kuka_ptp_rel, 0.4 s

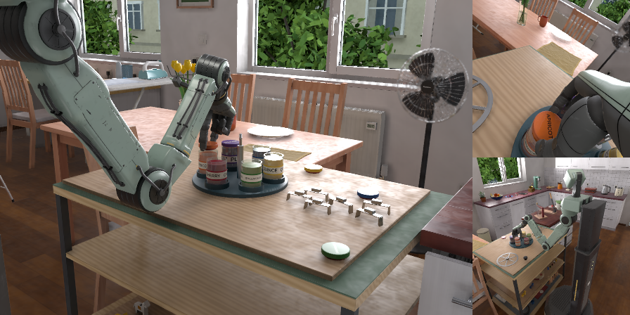R joints -4 27 116 21 -107 0, 625 143 126, -8 20 -98, 93 37 0, 31, tips 19 21 149, 20 90 150, 8 53 76, -13 52 68. Torso joints 591. Base. Camera -305 -811 457, 71 65 -27, 67 -74 1

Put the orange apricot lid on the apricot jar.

PTP_REL {A1 0.05, A2 -1.31, A3 -0.47, A4 -0.16, A5 1.66, A6 -0.68}
GRIP(18.0)
SET_thumb({thumb_x -1.3, thumb_y -21.3, thumb_z 3.9})
SET_index({index_x -2.7, index_y 22.0, index_z 4.0})
